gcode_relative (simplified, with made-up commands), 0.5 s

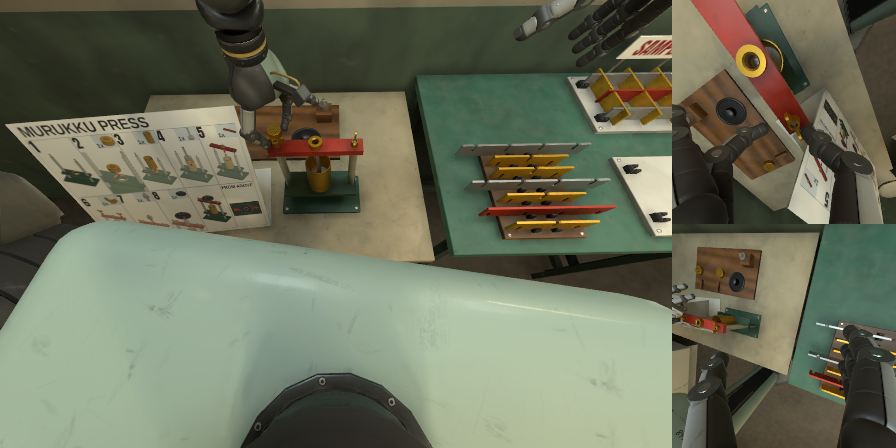R 515 -254 1145, 15 38 -91, 42 -86 -29, 126, tips 0 -75 145, 23 74 147, 0 74 147, -23 74 147. L 415 176 998, 0 0 -100, -89 45 0, 37, tips 0 29 145, 23 -103 129, 0 -26 147, -23 -101 131. Base. Head 9 69. Camera 108 7 1346, 35 5 -93, 15 -99 0

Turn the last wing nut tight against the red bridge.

T1 G91 G1 X0.2 Y0.4 Z0.0
T2 G91 G1 X27.0 Y-13.5 Z0.0 A0.0 B0.0 C0.0 S37.3
T2 M100 (thumb) 0.0 -0.3 -0.1
